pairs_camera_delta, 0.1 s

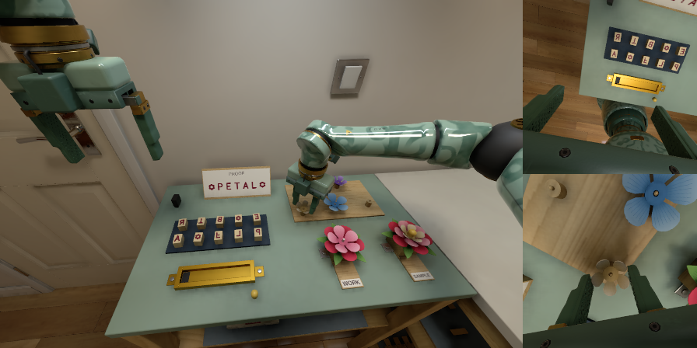R 124 89 549, 0 78 63, 77 41 -50, 44. L -222 -33 286, 0 77 63, 100 -4 5, 110. Base. Camera 465, 0 -77 -63

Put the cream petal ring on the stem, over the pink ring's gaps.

R: position x=+0 y=-11 z=-10 grip=-1 | L: position x=+0 y=+0 z=+0 | base forward=+0 left=+0 turn_left=+0.0
